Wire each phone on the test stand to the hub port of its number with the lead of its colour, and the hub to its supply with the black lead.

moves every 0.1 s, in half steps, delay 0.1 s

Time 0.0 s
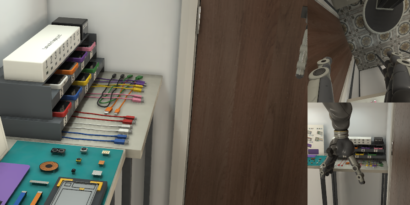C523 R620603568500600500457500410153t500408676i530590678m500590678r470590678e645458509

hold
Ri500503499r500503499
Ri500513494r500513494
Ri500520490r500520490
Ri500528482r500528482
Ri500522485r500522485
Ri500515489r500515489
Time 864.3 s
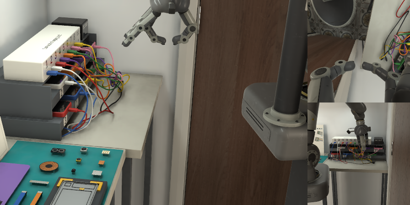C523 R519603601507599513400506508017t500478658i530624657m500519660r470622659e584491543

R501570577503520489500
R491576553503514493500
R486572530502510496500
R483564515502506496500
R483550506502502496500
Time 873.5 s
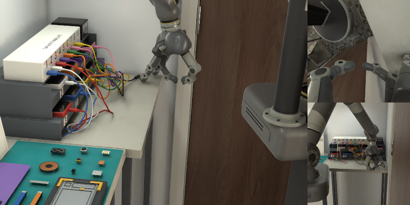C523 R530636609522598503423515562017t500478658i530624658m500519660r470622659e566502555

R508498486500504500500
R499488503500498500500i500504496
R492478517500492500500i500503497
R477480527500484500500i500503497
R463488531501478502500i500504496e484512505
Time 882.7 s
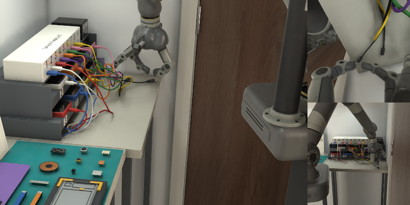C523 R506634621505598521411495546013t500481658i530625657m500517660r470624657e561505555

hold
hold
hold
R494506501500502500500
R487514501500506500500
R485520502500506500500
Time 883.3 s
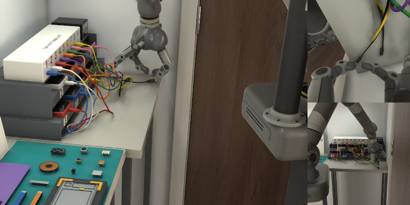C523 R504635622506598521412495548013t500481658i530625657m500517660r470624657e559507556

R488522503500506500500
R494520501
R497520499
R497514499
R498510501
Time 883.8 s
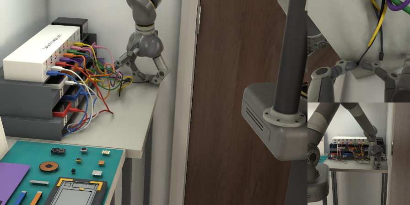C523 R503640622506598521414495550013t500481657i530625657m500517660r470624657e556510557

hold
R498508501
hold
Rt500499502
Rt500499503
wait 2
R498502501t500494503m500504500
R498498501t500493503
R502496503500496500500t500493503
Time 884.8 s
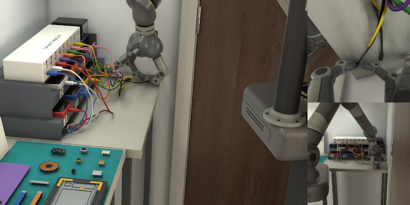C523 R502640622506598521414495550018t500478659i530625657m500519660r470624657e556510557

R508492505500492500500t500498500
R513492506500488500500
R514496508500488500500t500501498
R508504505t500501499
R502510503500498500500
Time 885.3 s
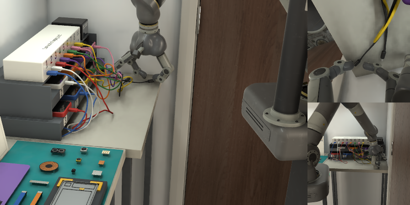C523 R505639623505598521410495543022t500476658i530625657m500521660r470624657e558508558

R500512500t500501500
R500508500
R500504500
hold
hold
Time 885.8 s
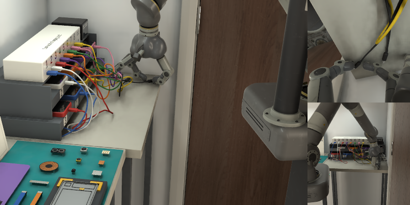C523 R505641624505598521410495542021t500477658i530625657m500521660r470624657e558509559

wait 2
R506500501500498500500t500505500m500495500
R508502502500496500500
Rm500495500
Rt500504500m500495500
R500500500m500495500
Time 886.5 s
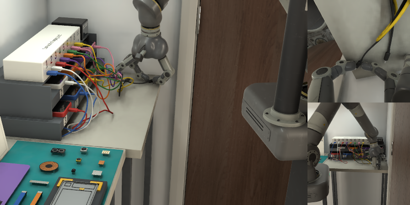C523 R506641624504598521409495541011t500481658i530625657m500516660r470624657e558509559

Rt500503500m500499500
Rt500501498i500499501m500496497r500499501
Rt500506495i500494505m500488492r500494505
Rt500511492i500493506m500480487r500493506
Rt500512493i500493506m500481489r500492506
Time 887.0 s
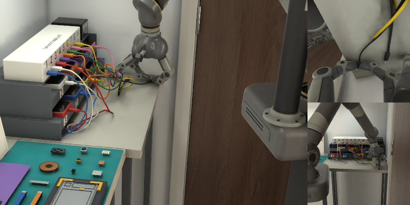C523 R506641624504598521409495541004t500484657i530620661m500511657r470620661e558509559

Rt500513493i500492506m500481490r500492506
Ri500492506r500492506
Rt500514492i500492506m500480489r500492505
Rt500515492i500492505m500480488r500492505
Rt500511494i500495503m500484491r500495503
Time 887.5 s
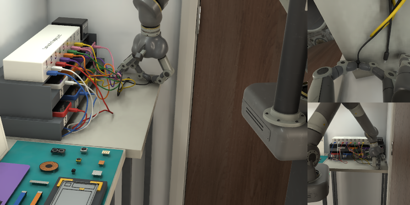C523 R506641624504598521409494541003t500484658i530615665m500510659r470608669e559509559

R502502499t500504498i500499501m500494497r500502499
Rt500499500i500501499m500500499r500505497
Rt500498499i500502499m500501499
Ri500501499
R500502500t500499500
hold
